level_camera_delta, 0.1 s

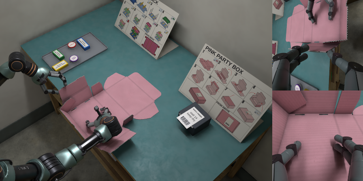R -205 1209 782, -43 64 63, 78 -9 62, 77, tips 0 -48 145, 12 46 147, -12 47 146. L -371 1073 865, 64 77 2, -64 54 -55, 43, tips 0 31 146, 12 -27 147, -12 -31 147. Base. Camera 1231, 0 79 62, 100 0 0

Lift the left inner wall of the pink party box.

R498510500499500500504t500499501i500500500m500503501 L524500514479465504495t500497499i500502499m500504499 B500500500
